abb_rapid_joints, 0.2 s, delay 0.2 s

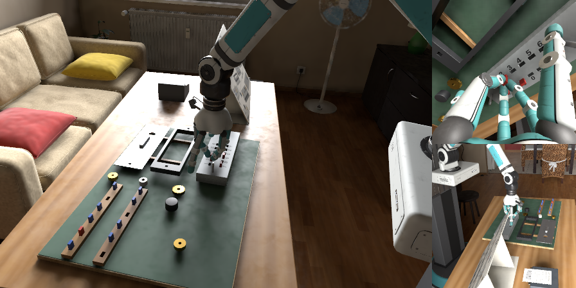R joints 11 42 101 0 36 164, 589 -99 65, 0 0 -100, -100 -10 0, 3, tips 0 -9 146, 100 -32 140, 6 7 148, -6 8 147, -89 -29 145. Torso joints 738. Base. Camera 300 638 591, 30 -79 -53, -92 -38 5
MoveAbsJ [10.6,42.3,101.3,-0.4,36.4,164.3], vmax, fine, tool0;
g_MoveTo 2.9;
Set_thumb [0.0,-8.7,146.2];
Set_index [99.8,-32.5,140.1];
Set_middle [5.6,7.5,147.7];
Set_ring [-6.5,8.1,147.4];
Set_little [-88.7,-28.7,145.0];
Set_torso [738.4];
Set_base [0.0,0.0,0.0];

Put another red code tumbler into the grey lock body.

MoveAbsJ [10.6,43.3,100.9,-0.4,35.8,164.2], vmax, fine, tool0;
g_MoveTo 1.5;
Set_thumb [0.0,-9.7,146.2];
Set_index [99.6,-32.4,140.6];
Set_middle [6.7,7.6,147.8];
Set_ring [-6.5,9.2,147.5];
Set_little [-89.6,-28.7,145.1];
